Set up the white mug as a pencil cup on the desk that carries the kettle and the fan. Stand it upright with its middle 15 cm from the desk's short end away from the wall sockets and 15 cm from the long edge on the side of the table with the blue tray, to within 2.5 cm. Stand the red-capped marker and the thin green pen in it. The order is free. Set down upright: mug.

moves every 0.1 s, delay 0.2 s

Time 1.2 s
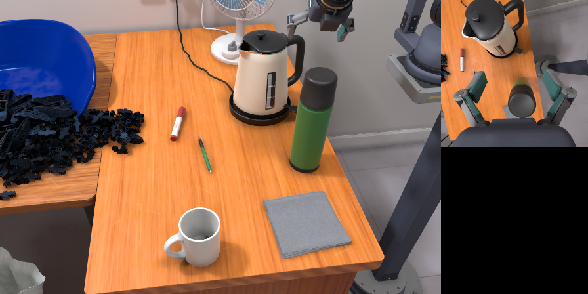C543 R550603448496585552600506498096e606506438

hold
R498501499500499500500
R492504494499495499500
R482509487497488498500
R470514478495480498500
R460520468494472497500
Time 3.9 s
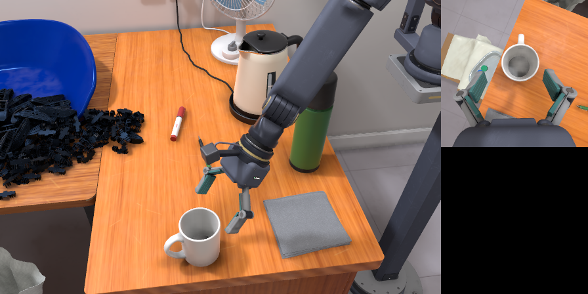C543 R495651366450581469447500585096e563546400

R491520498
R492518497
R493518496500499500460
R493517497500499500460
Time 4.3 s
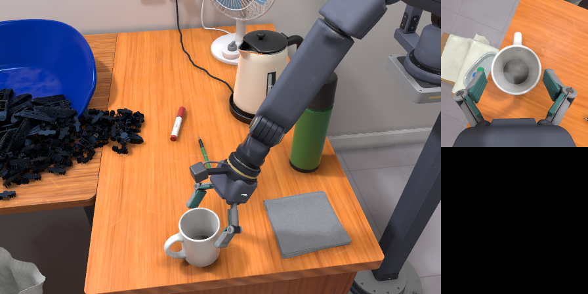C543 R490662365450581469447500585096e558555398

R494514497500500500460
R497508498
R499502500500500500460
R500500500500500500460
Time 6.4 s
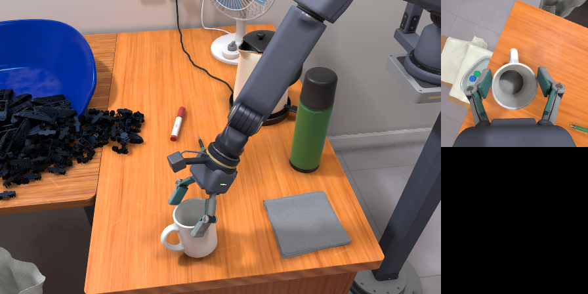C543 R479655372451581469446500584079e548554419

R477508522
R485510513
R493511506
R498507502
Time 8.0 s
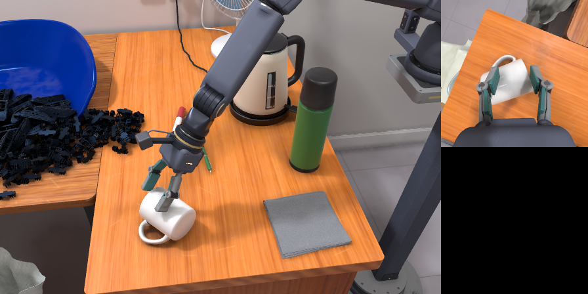C543 R466658384450580468447501585050e541564435

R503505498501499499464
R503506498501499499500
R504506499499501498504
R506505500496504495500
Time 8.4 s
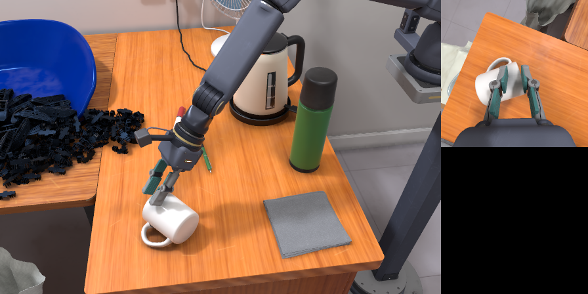C543 R465657384449580468447500585015e541564436

R506504502493508491500
R509502503489513487500
R511501505486517484527
R511499506485520480500
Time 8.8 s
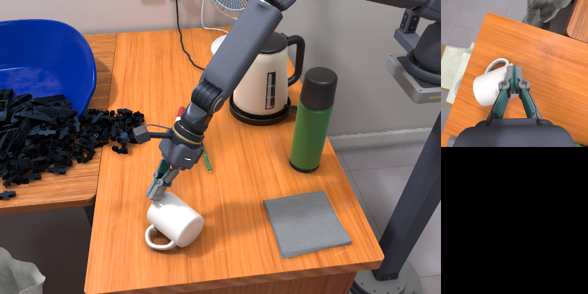C543 R466656384453581465455512588005e540565442

R511498506485522478535
R511495506486523478500
R511494506487523477539
R510494506489524477500
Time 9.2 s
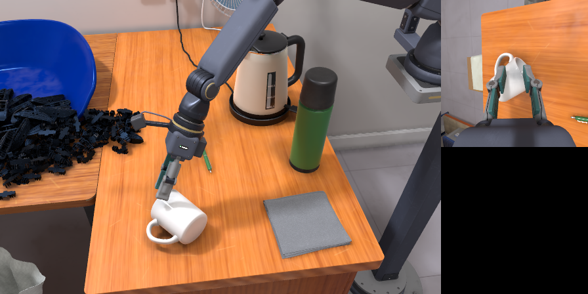C543 R471655387466585459491541591040e540567451

R509496505492523478540
R506501502494520480534
R503507500496517483500
R500510498498512488500
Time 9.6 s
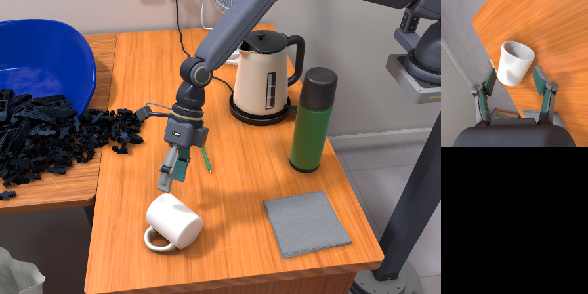C543 R475653390479587455538549579075e540568452

R498510497499507494500
R499506498500503498500
hold
R500500500500500500500
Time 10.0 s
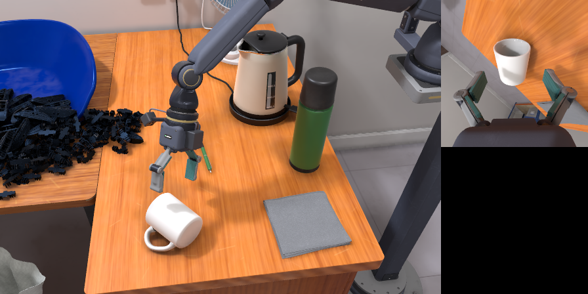C543 R475657389486588455557544569096e539572450

R500500500
R499502498
R498509493499502501500
R497515488499503501500
R496519487
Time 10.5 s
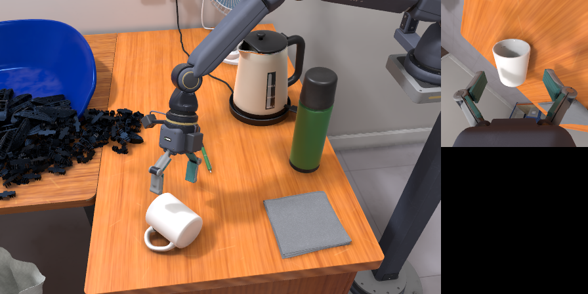C543 R475658388486588455557544569096e539574448

R496520488500502500500
R495519490
R494517492500501501460
R495515493500500501460
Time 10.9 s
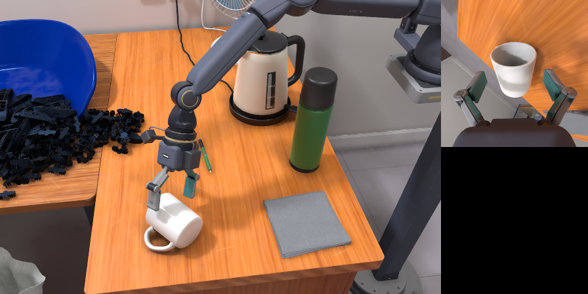C543 R473666382484588455560545566096e538582442

R496513495500500500460
R498507497
R499502499500500500460
R500500500500500501460
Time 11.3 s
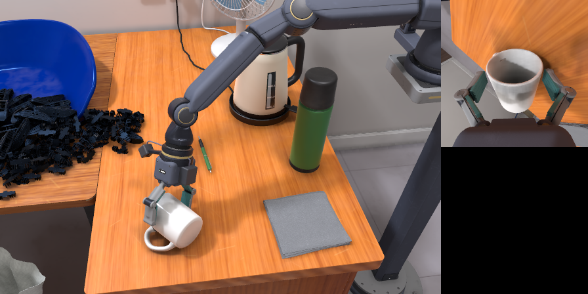C543 R471673380484588455560545566089e538588439

R500500500500500500490
R500500500500500500490
R500500500500500500490
hold
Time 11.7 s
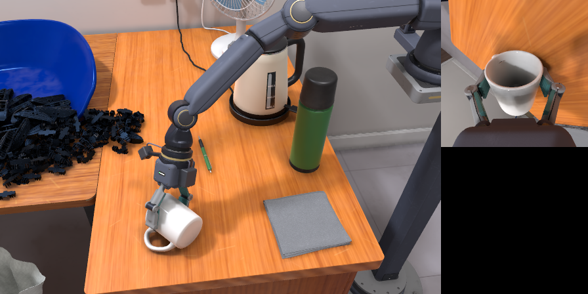C543 R471673380483588455560545566078e538588439

hold
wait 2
R500491500
R500481500499499502500
R499472500497498506500
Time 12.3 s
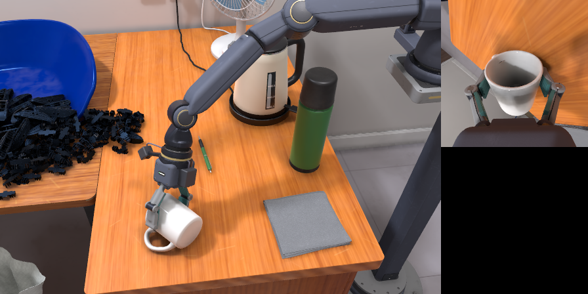C543 R471672380483588455560545566078e538587439

R498469501496495510500
R497474502496493516500
R497483502496493520500
R498490501497493522500
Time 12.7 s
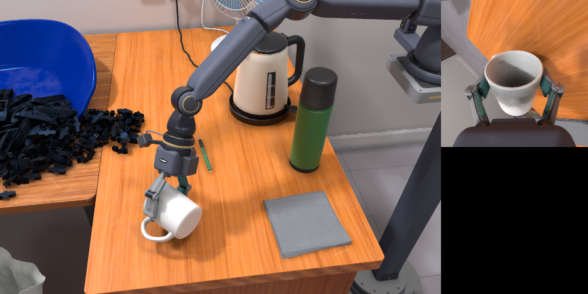C543 R470661380475583451550555568078e538576447

R498494501499494523500
R498496502502495523500
R498497502504496522500
R497497501505498522500
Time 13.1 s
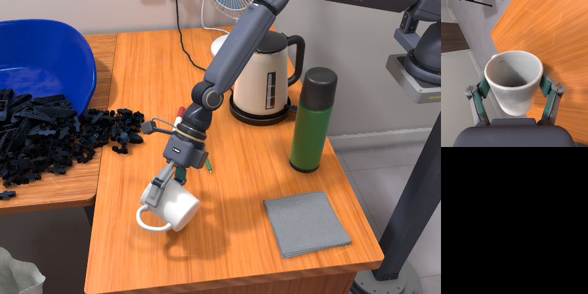C543 R469657381453570446522568570078e539570450

R497496501506499522500e504485462
R497495502508500522500e505491462
R497496503510500522500
R497496502512501521500
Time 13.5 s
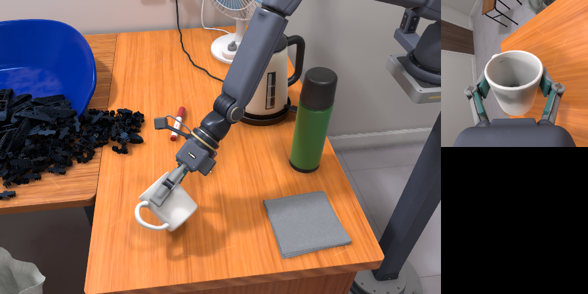C543 R468656382434556450496564576078e541564434

R497497502513503519500e509505458
R498499503514504519500e512509452
R498499503514504518500e516514449
R498500502515505517500e519519449
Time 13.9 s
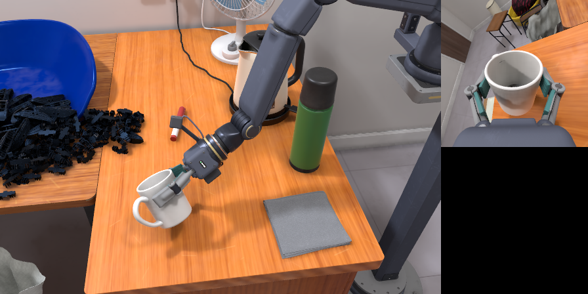C543 R467655383418541461481545587078e545565416

R499503501516506516500e522526452
R499506501515506514500e523531456
R499508501514505512500e523533463
R500509500511504509500e517530475
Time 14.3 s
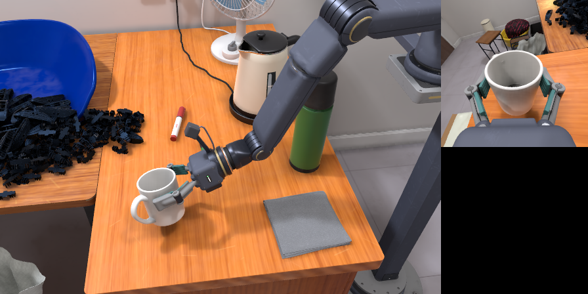C543 R466656384407526476480517596078e554576395

R501510499507503506500e511523486
Re506513493
hold
hold
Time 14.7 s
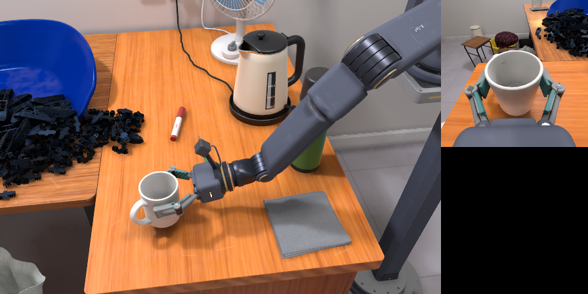C543 R466659384403517484484500599078e559585387

hold
R500508501e503510497
R500514501e506519495
R500513500e506518495
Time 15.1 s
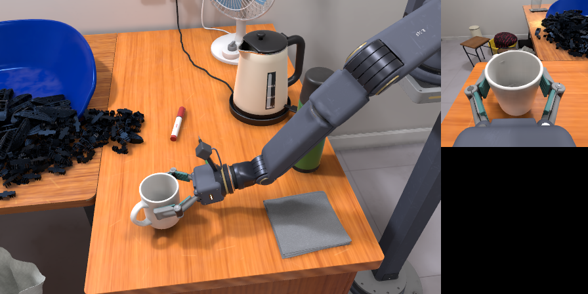C543 R466660384403518484484501599078e560587387

R500509499e505513496
R500505500500501500500
hold
hold
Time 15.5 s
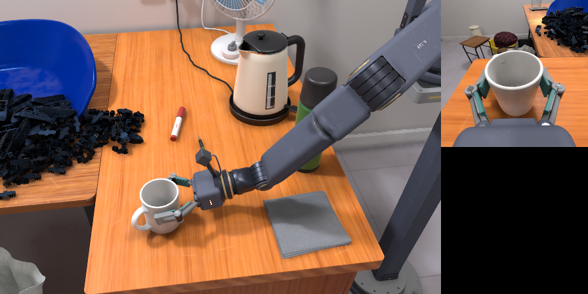C543 R466664384403517484484501599078e562592385

R500503500
R500501500501500499518e503502497
hold
hold
R500501501
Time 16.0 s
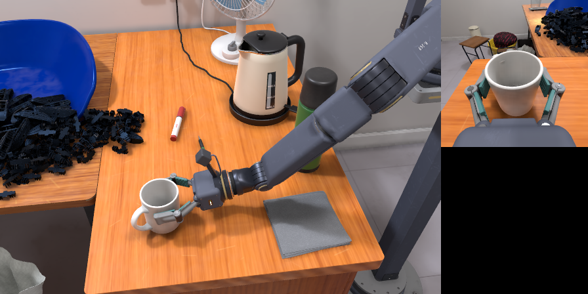C543 R466664384403517484484501599078e563593384

hold
hold
hold
hold
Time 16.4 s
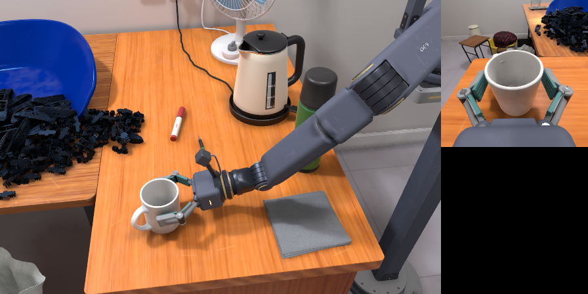C543 R466664385403518484484500599096e563593384

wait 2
R505492501e507495493
R509483502500500499500e514487486
R513473504501501496500
R515466506501503493469
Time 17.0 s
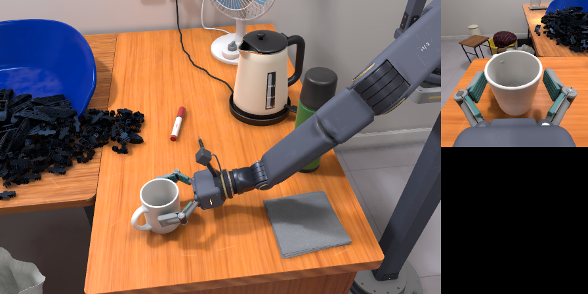C543 R467662385403518484484500599096e566590381

R514463506501504491500
R511465506502504489460
R508473506502503490460e511460502
R505482505501502493460
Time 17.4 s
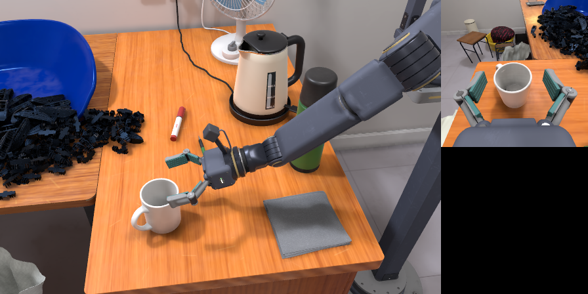C543 R473647387405529488488501599095e571569379

R502491502500501497460
hold
hold
R500500500
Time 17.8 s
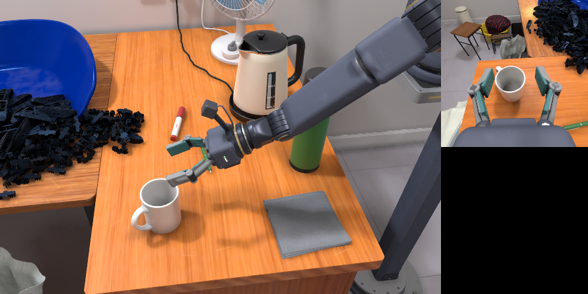C543 R475641389408537491491500600064e573562380

hold
hold
R498502502500501499500
R495507506498504496500
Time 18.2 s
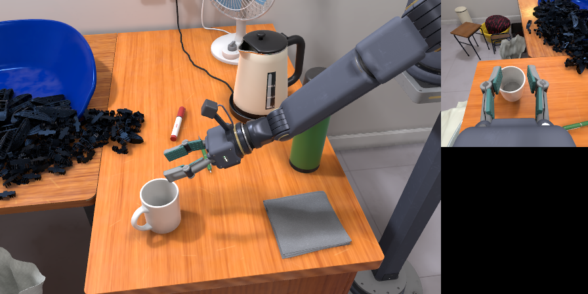C543 R475641389408537491491500600046e573562380

R490514513496507492500e490504506
R486520521494510489500e485507509
R484525528493514487500e481509513
R483528536493518485500e477510516
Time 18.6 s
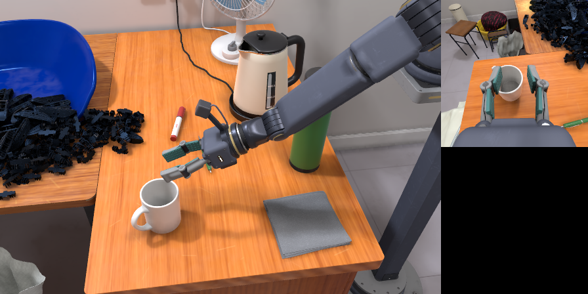C543 R472645393411545496499505600046e569564383

R485528543492521483500e475512520
R488527549493525483500
R492524554494527484500
R497520556495528486500
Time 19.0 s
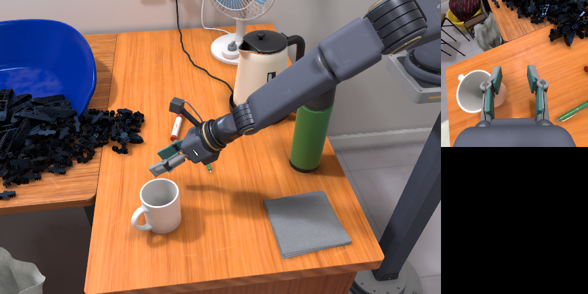C543 R465657410425565514530514594046e558569391

R501516556497529487500e478514527
R505510553499528489500e480512527
R507505549501525492500e484511525
R508503542502522494500e488510521
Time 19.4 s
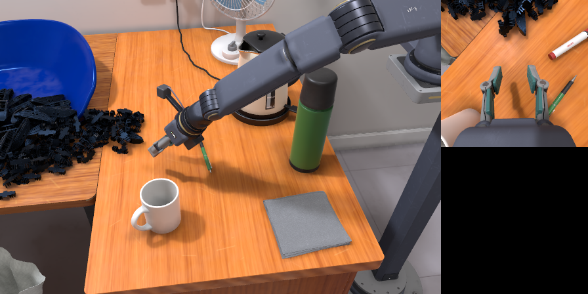C543 R464665434452580536569509572046e549575403

R508501532502518495500e491509517
R507500522502512497500e494506511
R504500512501506499500
hold
